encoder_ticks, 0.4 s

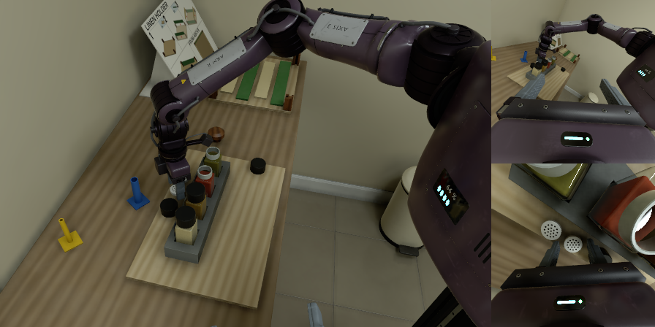R joints 79 54 -118 63 -54 10 85, 495 -464 32, 0 1 -100, -31 95 1, 53. L joints 25 52 -20 113 -67 41 -113, 396 68 370, -18 -97 -16, -89 9 44, 110. Torso joints 823. Camera 473 238 805, -16 -70 -70, -99 16 7
2947,2668,707,2766,1438,2162,3019,53,2336,2636,1815,3332,1283,2513,762,110,823

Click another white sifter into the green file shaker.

2946,2669,708,2769,1440,2159,3020,13,2336,2636,1815,3332,1283,2513,762,110,823
